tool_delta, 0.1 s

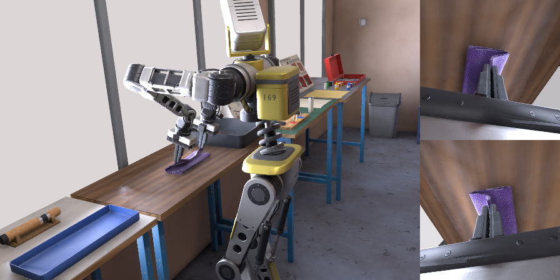R -76 554 1768, -27 95 15, 83 31 -46, 3. L -175 553 1593, -27 95 15, -83 -31 46, 3. Base. Camera 614, -2 29 96, 100 7 0

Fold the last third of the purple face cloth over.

R500535520514500500497 L500465520486500500497 B500500500
